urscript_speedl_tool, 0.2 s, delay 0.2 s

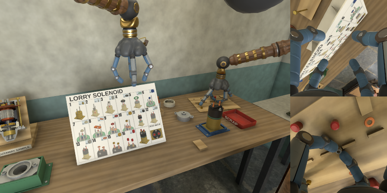R 494 559 1055, 0 100 0, 44 0 -90, 12, tips 0 -15 163, 146 0 158, 0 16 163, -146 0 157. L -63 250 713, 0 100 0, 99 0 16, 83, tips 0 51 179, 52 0 179, 0 -51 178, -52 0 179. Base. Camera 569, -1 43 90, 100 3 0

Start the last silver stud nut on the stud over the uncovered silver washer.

speedl(in_tool([0.002, 0.001, -0.001, 0.00, 0.00, 0.00]), a=5) # right
rq_move(255) # right
set_thumb([0.000, -0.005, -0.008]) # right
set_index([-0.030, 0.000, 0.025]) # right
set_middle([0.001, -0.008, -0.017]) # right
set_ring([0.028, 0.000, 0.025]) # right
speedl(in_tool([0.000, 0.000, 0.000, 0.00, 0.00, 0.00]), a=5) # left
rq_move(146) # left
set_thumb([0.000, 0.000, 0.000]) # left
set_index([0.000, 0.000, 0.000]) # left
set_middle([0.000, 0.000, 0.000]) # left
set_ring([0.000, 0.000, 0.000]) # left
set_base([0.000, 0.000, 0.00])
